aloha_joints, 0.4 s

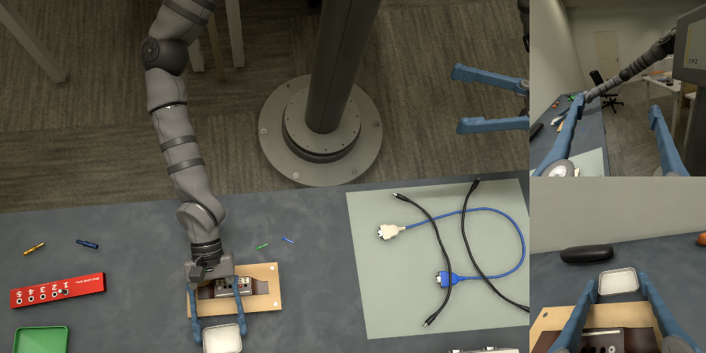R joints 48 38 -58 60 30 -17 -138, 813 -362 20, 89 10 -44, 11 -99 0, 79. L joints 26 28 -7 105 -95 107 -105, 441 103 295, -20 -98 -7, -93 21 -29, 124. Camera 815 -258 1001, -33 0 -95, 5 100 -1
[0.461, 0.489, -0.127, 1.839, -1.650, 1.865, -1.834, 1.00, 0.831, 0.669, -1.019, 1.043, 0.530, -0.300, -2.402, 0.63]

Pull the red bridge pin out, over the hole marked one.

[0.461, 0.490, -0.127, 1.839, -1.650, 1.865, -1.834, 1.00, 0.848, 0.695, -1.026, 1.093, 0.574, -0.351, -2.378, 0.55]
